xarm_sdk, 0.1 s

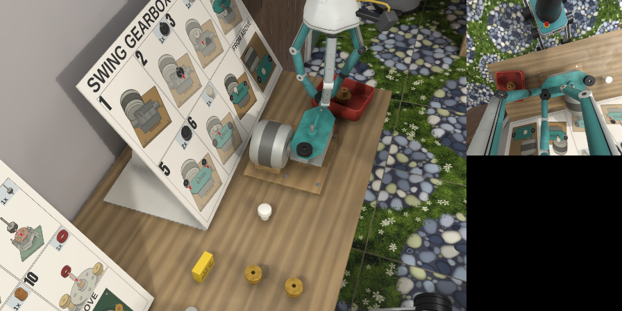R 407 -196 104, 0 0 -100, 78 62 0, 18, tips 0 -13 198, 14 8 200, -13 9 199. Camera 371 425 648, 21 -63 -75, -97 -24 -6
arm.set_servo_cartesian([406.6, -195.7, 103.5, -180.0, 0.2, 128.4])
arm.set_gripper_position(86)
arm.move_thumb(0.0, -13.4, 198.4)
arm.move_index(14.0, 8.2, 199.7)
arm.move_middle(-13.5, 9.0, 199.2)

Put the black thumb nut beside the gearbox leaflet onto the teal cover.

arm.set_servo_cartesian([406.7, -195.9, 97.4, -180.0, 0.4, 128.4])
arm.set_gripper_position(15)
arm.move_thumb(0.0, 2.8, 192.8)
arm.move_index(-10.3, -6.8, 188.7)
arm.move_middle(8.8, -2.3, 190.1)
